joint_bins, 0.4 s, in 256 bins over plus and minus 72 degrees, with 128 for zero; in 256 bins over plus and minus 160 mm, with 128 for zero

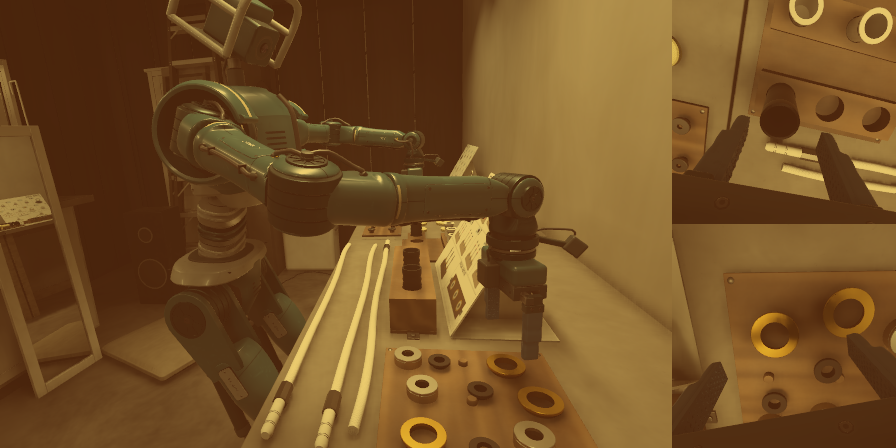R joints 69 43 -76 74 -104 84 18, 546 -295 78, 1 1 -100, 20 -98 0, 110. L joints 82 77 -90 94 -92 82 17, 429 459 142, 0 -1 -100, 0 -100 1, 62. Torso joints 415. Base. Camera 394 -874 388, -18 96 -23, 98 16 -7

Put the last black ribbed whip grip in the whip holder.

128 128 128 128 128 128 128 255 120 125 125 123 126 117 127 143 128 128 128 128
